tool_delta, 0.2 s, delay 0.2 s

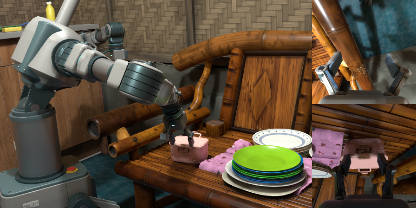R 61 479 1269, 20 89 40, -90 0 44, 63. L -189 296 1643, 0 100 0, -48 0 88, 96. Base. Camera 577, -2 25 97, 100 7 0

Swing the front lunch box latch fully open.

R519500503499501500500 L500500500 B500500500
